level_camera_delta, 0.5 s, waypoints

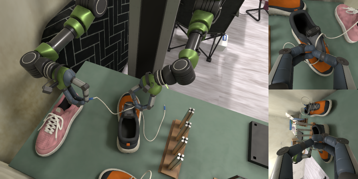R -139 577 328, 69 48 -54, -57 82 1, 0, tips 0 -7 130, 12 5 130, -12 6 130. L 37 673 367, -47 75 -46, -78 -12 61, 0, tips 0 5 130, 12 -4 131, -12 -5 132. Base. Camera 790, 4 83 56, 100 -4 0

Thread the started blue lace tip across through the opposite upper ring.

R500500500t500502499i500500500m500496498 L485506503498528492501t500496498i500503500m500505497 B500500500
